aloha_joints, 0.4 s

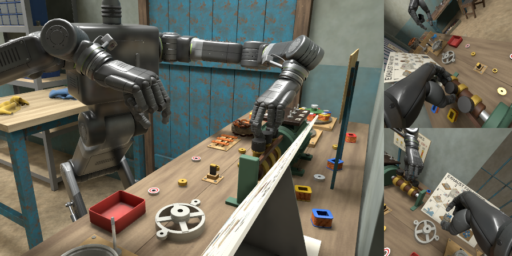R joints 74 57 -56 114 -108 56 -153, 513 -152 240, 19 28 -94, 82 48 31, 15, tips 15 26 124, 15 68 125, 6 43 74, -10 41 66, -21 39 60. L joints 89 35 -79 67 115 -78 -63, 559 154 161, 0 0 -100, 3 100 0, 35, tips 15 -22 124, 24 -71 125, 6 -72 125, -10 -40 66, -21 -39 60. Torso joints 267. Camera 1002 -451 414, -74 60 -32, 63 78 1
[1.548, 0.612, -1.371, 1.163, 2.016, -1.365, -1.091, 0.36, 0.015, -0.022, 0.124, 0.024, -0.071, 0.125, 0.006, -0.072, 0.125, -0.010, -0.040, 0.066, -0.021, -0.039, 0.060, 1.285, 0.993, -0.985, 1.997, -1.890, 0.975, -2.666, 0.16, 0.015, 0.026, 0.124, 0.015, 0.068, 0.125, 0.006, 0.043, 0.074, -0.010, 0.041, 0.066, -0.021, 0.039, 0.060, 0.267]

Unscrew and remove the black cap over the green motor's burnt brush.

[1.547, 0.619, -1.372, 1.173, 2.010, -1.351, -1.066, 0.13, 0.015, -0.026, 0.125, 0.023, -0.067, 0.126, 0.006, -0.067, 0.125, -0.010, -0.040, 0.066, -0.021, -0.039, 0.060, 1.285, 0.993, -0.985, 1.997, -1.890, 0.975, -2.666, 0.16, 0.016, 0.025, 0.125, 0.015, 0.069, 0.125, 0.006, 0.043, 0.075, -0.010, 0.041, 0.066, -0.021, 0.039, 0.060, 0.267]
